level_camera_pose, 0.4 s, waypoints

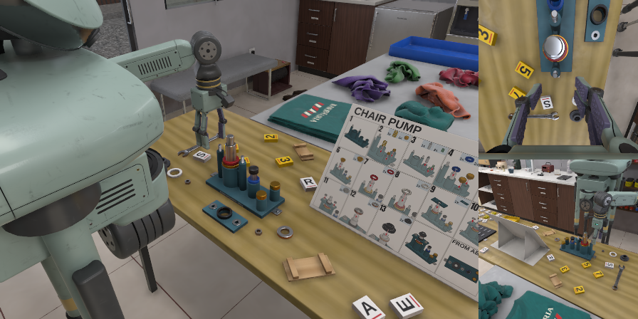R -86 458 830, 0 100 -1, -71 0 -71, 59. Base. Camera 598, -1 54 84, 100 2 0
R479614457500600499429500429059 B500500500

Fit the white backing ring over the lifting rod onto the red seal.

R475623460500600500429500429059
